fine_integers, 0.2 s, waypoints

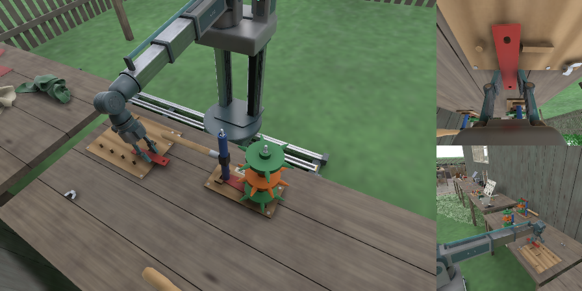R 815 119 804, -2 34 -94, -100 -7 0, 31. Base. Camera 1124 645 1465, -53 -38 -76, -51 86 -7
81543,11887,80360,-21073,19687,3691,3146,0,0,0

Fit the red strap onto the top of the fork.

82390,14747,84860,-21075,19685,3678,12,12,-68,0
